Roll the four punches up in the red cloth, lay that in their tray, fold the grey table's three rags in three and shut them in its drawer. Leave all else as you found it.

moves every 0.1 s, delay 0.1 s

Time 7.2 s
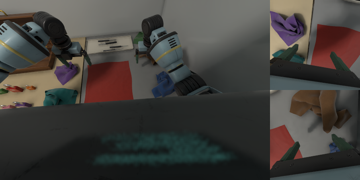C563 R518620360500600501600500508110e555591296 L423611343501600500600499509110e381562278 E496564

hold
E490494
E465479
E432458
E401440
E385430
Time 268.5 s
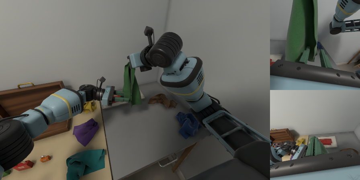C537 R496546363454547575585500552002e571579316 L493592353599517503503500400029e416566279 E483537

L500500500500500500494
hold
L500500500500500500494
hold
L500500500500500500494
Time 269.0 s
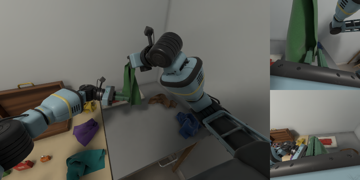C537 R496546363454547575585500552002e571579316 L493592353599517503503500400017e416566279 E483537

hold
L500500500500500500497
hold
L500500500500500500497
hold
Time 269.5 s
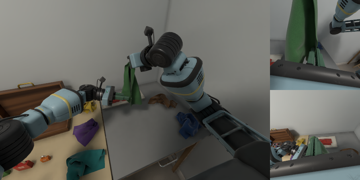C537 R496546363454547575585500552002e571579316 L493592353599517503503500400002e416566279 E483537

hold
hold
hold
L500500500500500500504
hold
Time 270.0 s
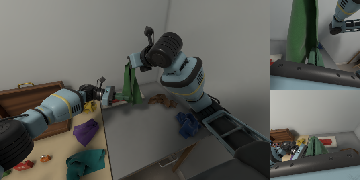C537 R496546363454547575585500552002e571579316 L493592353599517503503500400002e416566279 E483537

L500500500501500500500
R501500500501499499500 L499499499503498500500
R503501500503497496500 L496498498505495498500
R505502500504495494500 L492497497508493496500
R506502500504494493500 L491497496511491495500
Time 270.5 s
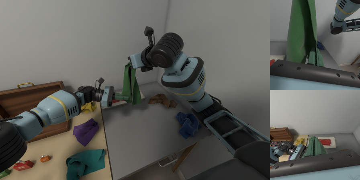C537 R497546363453547575584495555002e572579316 L492591352599515509508505400002e412566277 E483537

R506502500505493493500 L490495495513489495500
R506503500506492492500 L490495495513488495500
R507503500506492492500 L490494495512488496500
R507503500505493492500 L491494495512488496500
R506503500505493492500 L491494496512487497500
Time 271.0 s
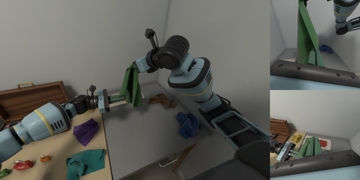C537 R500548363450546573574478564002e580578315 L486588350595502531529526408002e398574267 E483537

R506504500505493492500 L491495496511486498500
R505505500506493493500 L491494496510486499500
R505505500506493492500 L492493496509486500500
R505505499505492492500 L492493497508485501500
R506504499505492492500 L492493497507484502500
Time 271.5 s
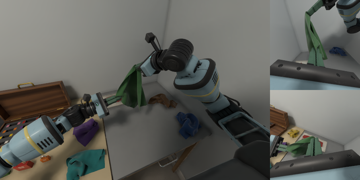C537 R503550363448547571560461570002e586578313 L481585348584493554552541425002e391584256 E483537

R505505499505493492500e515496496 L492493496506484503500
R505506499505493492500 L492492496505484505500
R504506499506493492500 L492492497504484507500
R504507499506492492500 L492493497502485508500
R504506499506492492500 L492492498501485509500
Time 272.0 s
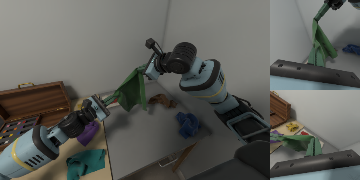C537 R505553362445548569544446572002e593576311 L477582347565493576566553447002e387589249 E483537

R504506499505492492500 L492492498499486510500
R504506499505493492500 L492493497498487512500
R503506498505493492500 L492492497497488513500
R503507498506493492500 L493492498496489514500
R503507498506493492500 L494492498495491515500
